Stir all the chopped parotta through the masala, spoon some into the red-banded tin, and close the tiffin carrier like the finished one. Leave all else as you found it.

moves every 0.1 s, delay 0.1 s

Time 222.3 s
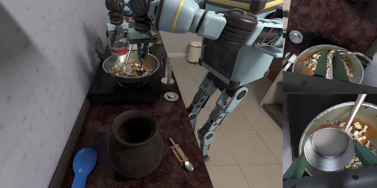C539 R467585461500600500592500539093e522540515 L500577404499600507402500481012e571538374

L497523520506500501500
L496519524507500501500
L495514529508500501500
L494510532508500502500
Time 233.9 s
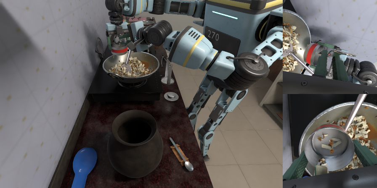C539 R467585462500600500592500539093e522540514 L476561423427534560473406520012e582564357

L512506486515493475500
L513505484514492476500
L513504483513492475500
L512502482511493474500
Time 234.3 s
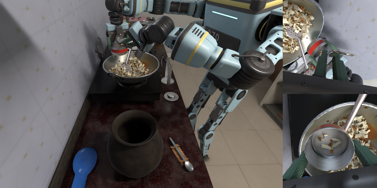C539 R467585461500600500592500539093e522540514 L481564417435546560439421494012e584561355

L512500481509493473500
L511498480508492472500
L512498480506493472500
L513499484497494475500
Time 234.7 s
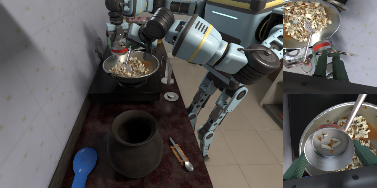C539 R467585462500600500592500539093e522540514 L486564409450561562414455476012e583555354

L515501488487496479500
L516502492480499482500
L516502494477501484500
L515501495476501486500
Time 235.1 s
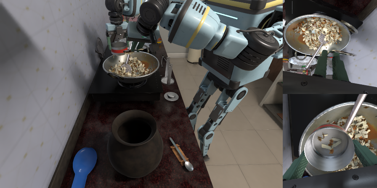C539 R467585461500600500592500539093e522540514 L493564403471583548405482474012e579543359

L514501495476501487500
L513500495480501488500
L511501496484501490500
L507508498489501493500
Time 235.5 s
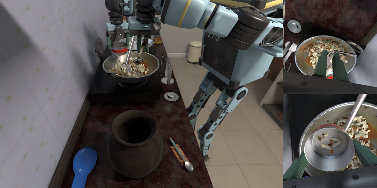C539 R467585462500600500592500539093e522540514 L499564401492598517402495480012e574533370

L504516501494500496500
L501521504
L499523505
L499525509502500500500
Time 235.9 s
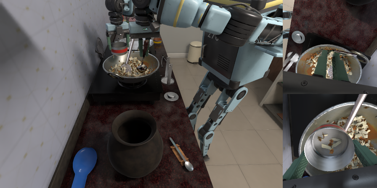C539 R467585462500600500592500539093e522540514 L501571401499600506402500480012e572534373

L498526513504501501500
L497526516505501501500
L497525518505500501500
L496521524506500501500
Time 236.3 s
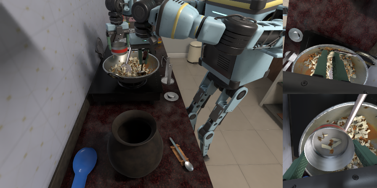C539 R467585462500600500592500539093e522540514 L500582406498599511402500481012e571541372

L495516528507500501500
L495512530508500502500
L495510531509500502500
L495510531511500502500
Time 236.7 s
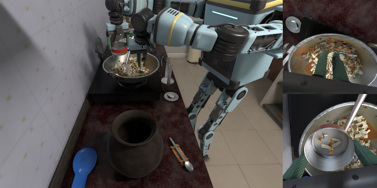C539 R467585462500600500592500539093e522540514 L498590418496598521402500481013e570546375

L495510529512500502500
L496511523515500503500
L497513516517500503500
L498515510518500503500
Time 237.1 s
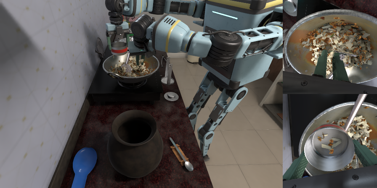C539 R467585462500600500592500539093e522540514 L496594430493592538402500481013e569553377

L499514508518500503500
L499514507519500503500
L499512507519500504500
L499505507518500504500
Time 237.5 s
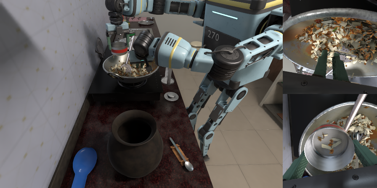C539 R467585461500600500592500539093e522540514 L495601434488578562402501481013e573566372

L499497507517500503500
L498491495514499502500
L497489481511498502500
L497489471508497502500
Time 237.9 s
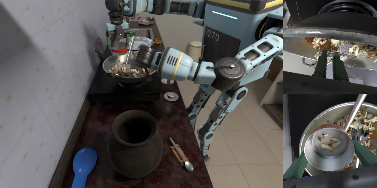C539 R467585462500600500592500539093e522540515 L494601435484559579402500480013e576575370

L496491467505497501500
L495491466504497501500
L495490467504497501500
L496485469504496501500
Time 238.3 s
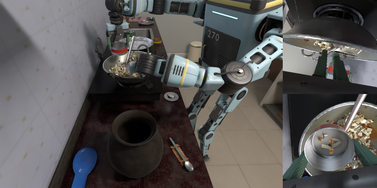C539 R467585461500600500592500539093e522540514 L493596421479551583403500476013e580575365

L496479472504495501500
L496469480505493501500
L498462488506492502500
L499466493505493502500
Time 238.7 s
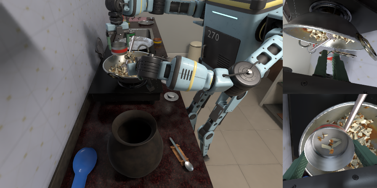C539 R467585461500600500592500539093e522540514 L491587409472545584405500468013e583572360

L499476496504495501500
L499488498
hold
hold
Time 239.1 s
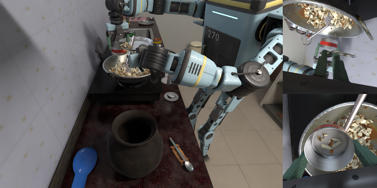C539 R467585462500600500592500539093e522540514 L491576407464540584408500461013e585570356

hold
hold
hold
hold
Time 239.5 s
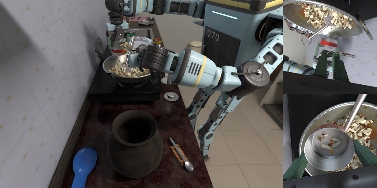C539 R467585461500600500592500539093e522540514 L491576407464540584408500461013e585570356

hold
hold
hold
L495497507
